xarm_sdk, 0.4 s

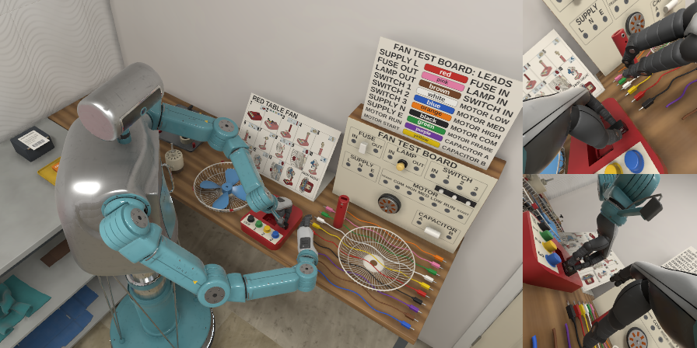R 594 -94 92, 40 59 -70, 1 76 65, 96, tips 15 -12 123, 21 106 124, 4 106 125. L 527 -1 65, 7 -8 -99, -73 -69 0, 4, tips 15 -33 124, 16 -59 126, 6 -44 68. Base. Camera 265 -932 1281, 13 69 -71, 99 -16 2
right.set_servo_cartesian([594.3, -94.2, 92.3, 137.4, 17.3, 163.6])
right.set_gripper_position(850)
right.move_thumb(15.1, -12.1, 123.1)
right.move_index(21.2, 105.7, 124.2)
right.move_middle(4.1, 106.3, 125.3)
left.set_servo_cartesian([526.6, -0.7, 64.7, -180.0, -6.0, -46.6])
left.set_gripper_position(31)
left.move_thumb(15.2, -33.2, 124.3)
left.move_index(16.0, -59.4, 125.6)
left.move_middle(6.0, -44.0, 68.2)
base.move(0.0, 0.0, 0.0)

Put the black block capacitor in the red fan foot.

right.set_servo_cartesian([594.3, -93.9, 92.4, 137.4, 17.3, 163.6])
right.move_thumb(15.0, -12.0, 123.1)
right.move_index(21.2, 105.6, 124.3)
left.set_servo_cartesian([514.2, 14.6, 69.4, -180.6, -6.4, -46.6])
left.set_gripper_position(1)
left.move_thumb(15.3, -37.7, 123.2)
left.move_index(16.4, -55.0, 123.8)
left.move_middle(5.9, -43.9, 67.5)
